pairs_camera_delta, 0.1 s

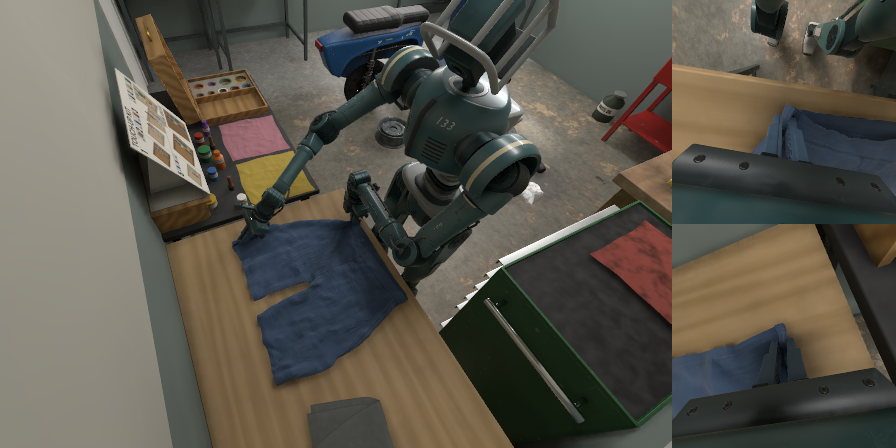R -330 58 1175, -60 68 41, -41 -71 57, 10. L 68 -9 1261, -5 65 76, 39 71 -58, 7. Base. Camera 1818, 7 -59 -80

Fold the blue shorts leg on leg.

R: position x=+0 y=+3 z=+3 rotation rx=+0.5 ry=+0.4 rz=-0.3 grip=-5 | L: position x=+1 y=+5 z=+1 rotation rx=+0.5 ry=+0.4 rz=-0.3 grip=-1 | base forward=+0 left=+0 turn_left=+0.0
